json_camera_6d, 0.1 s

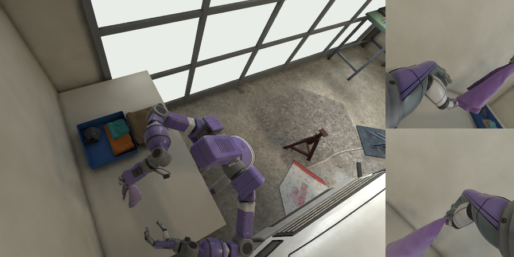R -299 251 979, -54 45 71, -66 29 -69, 0, tips 13 42 124, 22 49 125, 4 48 125, -13 47 122. L -200 495 1093, -55 -64 54, 83 -36 43, 44, tips 15 -18 125, 21 -76 125, 4 -76 125, -13 -76 122. Base. Camera 1469, 15 -46 -87
{"right": {"position": [-0.299, 0.251, 0.979], "rotation": [0.518, 0.843, -0.145, -0.664, 0.289, -0.689], "gripper": 0.000, "thumb": [0.013, 0.042, 0.124], "index": [0.022, 0.049, 0.125], "middle": [0.004, 0.048, 0.125], "ring": [-0.013, 0.047, 0.122]}, "left": {"position": [-0.200, 0.495, 1.093], "rotation": [0.077, -0.683, -0.726, 0.829, -0.361, 0.427], "gripper": 0.044, "thumb": [0.015, -0.018, 0.125], "index": [0.021, -0.076, 0.125], "middle": [0.004, -0.076, 0.125], "ring": [-0.013, -0.076, 0.122]}, "base": [0.000, 0.000, 0.000]}

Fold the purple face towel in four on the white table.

{"right": {"position": [-0.299, 0.251, 0.979], "rotation": [0.518, 0.843, -0.145, -0.665, 0.289, -0.689], "gripper": 0.000, "thumb": [0.018, 0.068, 0.112], "index": [0.018, 0.032, 0.117], "middle": [0.005, 0.041, 0.121], "ring": [-0.013, 0.047, 0.121]}, "left": {"position": [-0.200, 0.495, 1.093], "rotation": [0.077, -0.683, -0.726, 0.829, -0.361, 0.427], "gripper": 0.044, "thumb": [0.015, -0.018, 0.125], "index": [0.021, -0.076, 0.125], "middle": [0.004, -0.076, 0.125], "ring": [-0.013, -0.076, 0.122]}, "base": [0.000, 0.000, 0.000]}
